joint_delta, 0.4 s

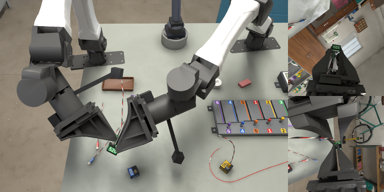R joints -12 5 110 26 55 78, 481 -252 164, 62 45 -64, 70 3 71, 6. L joints 46 49 67 -14 60 -54, 504 -237 146, 23 -96 -18, 69 3 73, 24. Camera 786 -217 692, -61 8 -79, 13 99 -1

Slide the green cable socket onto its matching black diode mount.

R499500500500500500515 L500500498503500500490
